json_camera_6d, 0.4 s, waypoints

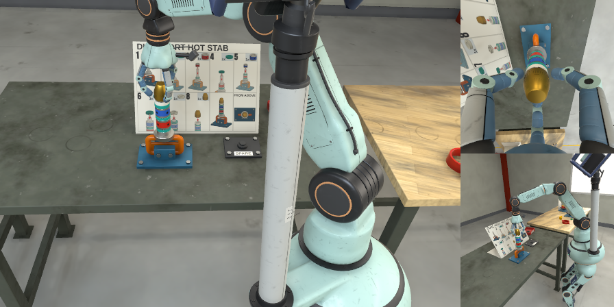R -192 -172 1119, -6 76 64, -49 54 -68, 49, tips 0 -33 147, 29 17 146, -28 17 147. Base. Camera 849, 6 -76 -65
{"arm": {"position": [-0.192, -0.172, 1.119], "rotation": [0.870, 0.356, -0.342, -0.490, 0.541, -0.684], "gripper": 0.049, "thumb": [0.000, -0.033, 0.147], "index": [0.029, 0.017, 0.146], "middle": [-0.028, 0.017, 0.147]}, "base": [0.000, 0.000, 0.000]}

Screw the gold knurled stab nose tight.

{"arm": {"position": [-0.192, -0.173, 1.119], "rotation": [0.932, -0.193, 0.308, 0.359, 0.618, -0.699], "gripper": 0.050, "thumb": [0.000, -0.033, 0.147], "index": [0.029, 0.017, 0.147], "middle": [-0.028, 0.017, 0.146]}, "base": [0.000, 0.000, 0.000]}
